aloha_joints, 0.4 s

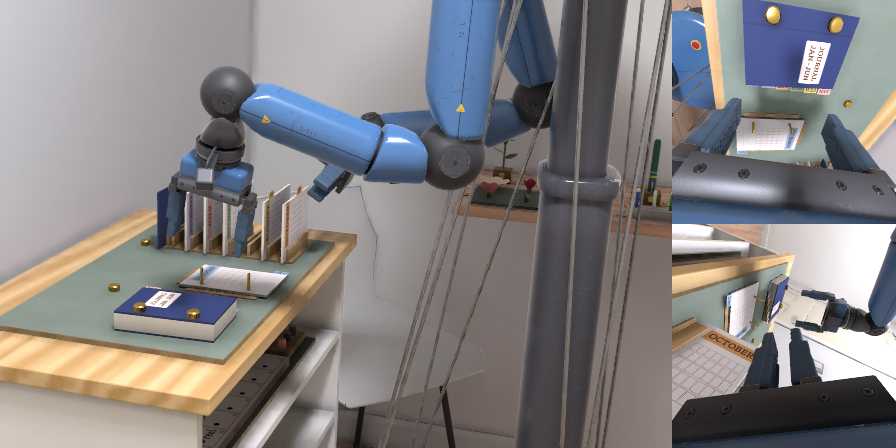R joints 11 -28 108 75 -82 -39, 305 -41 1008, 27 92 -28, -43 38 82, 18. L joints 12 -7 117 11 -102 -105, 418 245 992, 17 -16 -97, 98 -8 19, 94. Torso joints 835. Base. Camera 11 1573 1412, 16 -95 -27, -98 -17 4
[0.215, -0.114, 2.037, 0.199, -1.781, -1.829, 1.00, 0.186, -0.492, 1.891, 1.302, -1.432, -0.683, 0.19, 0.835, 0.000, 0.000, 0.000]

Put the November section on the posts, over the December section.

[0.214, -0.113, 2.036, 0.199, -1.781, -1.828, 1.00, 0.290, -0.333, 1.971, 1.138, -1.715, -0.745, 0.19, 0.835, 0.000, 0.000, 0.000]
